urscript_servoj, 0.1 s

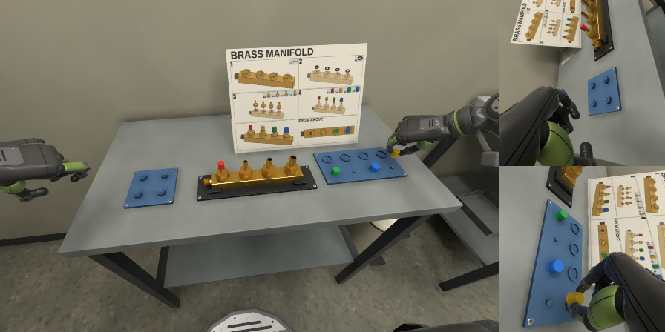R joints 105 85 -107 87 120 -56 -77, 474 -478 945, 31 -16 -94, 46 89 0, 4, tips 15 33 124, 16 61 125, 7 43 67, -10 41 60, -21 40 54. L joints 50 95 -37 128 100 -57 -32, 388 326 1022, 32 19 -93, -50 86 1, 22, tips 17 -21 106, 17 -73 107, 6 -43 74, -10 -40 66, -21 -39 60. Torso joints 379. Base. Head -7 47. Camera 100 -10 1347, 67 -8 -74, -12 -99 0
servoj([1.8406, 1.4912, -1.8726, 1.5218, 2.0870, -0.9790, -1.3480]) # right
rq_move(243) # right
set_thumb([0.015, 0.033, 0.124]) # right
set_index([0.016, 0.061, 0.125]) # right
set_middle([0.007, 0.043, 0.067]) # right
set_ring([-0.010, 0.041, 0.060]) # right
set_little([-0.021, 0.040, 0.054]) # right
servoj([0.8805, 1.6611, -0.6386, 2.2331, 1.7380, -0.9942, -0.5513]) # left
rq_move(197) # left
set_thumb([0.017, -0.021, 0.106]) # left
set_index([0.017, -0.073, 0.107]) # left
set_middle([0.006, -0.043, 0.074]) # left
set_ring([-0.010, -0.040, 0.066]) # left
set_little([-0.021, -0.039, 0.060]) # left
set_torso([0.379])
set_base([0.000, 0.000, 0.0000])
set_head([-0.1221, 0.8256])

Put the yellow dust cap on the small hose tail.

servoj([1.9026, 1.4844, -1.7976, 1.5633, 2.0296, -1.0824, -1.2314]) # right
rq_move(255) # right
set_thumb([0.016, 0.043, 0.121]) # right
set_index([0.017, 0.051, 0.122]) # right
set_middle([0.007, 0.043, 0.065]) # right
set_ring([-0.010, 0.041, 0.058]) # right
set_little([-0.021, 0.040, 0.053]) # right
set_base([0.000, 0.000, -0.0001])
set_head([-0.1232, 0.8251])
